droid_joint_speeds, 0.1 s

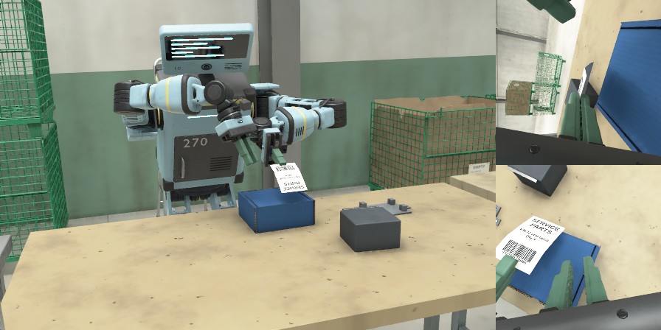R joints 135 13 -98 69 -84 63 23, 673 -6 197, 41 29 -86, 56 -83 -1, 15. L joints 118 32 -95 114 -164 79 1, 635 100 167, 94 -2 -33, -33 1 -95, 0. Torso joints 385. Base. Camera 1924 -400 501, -93 29 -24, 30 95 -3

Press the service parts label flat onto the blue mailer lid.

[0.01, -0.01, 0.00, 0.00, 0.00, 0.01, 0.00, 0.86, 0.02, -0.19, -0.03, 0.20, 0.01, 0.40, 0.15, 1.00, -0.003, 0.000, 0.000, 0.00]
